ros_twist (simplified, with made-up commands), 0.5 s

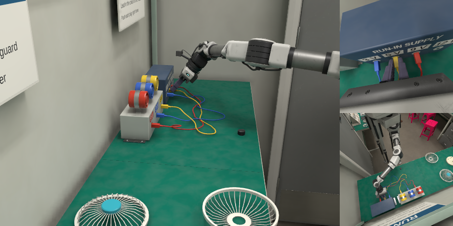R 803 -539 851, 62 -15 -77, -25 -97 -2, 12. Base. Camera 973 953 1365, -9 -92 -39, -99 10 0

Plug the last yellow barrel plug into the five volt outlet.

twist: {linear: {x: -0.019, y: 0.007, z: -0.001}, angular: {x: 0.00, y: 0.00, z: 0.00}}
gripper: {position: 0.030}
cmd_vel: {linear: {x: 0.001, y: -0.001}, angular: {z: 0.000}}
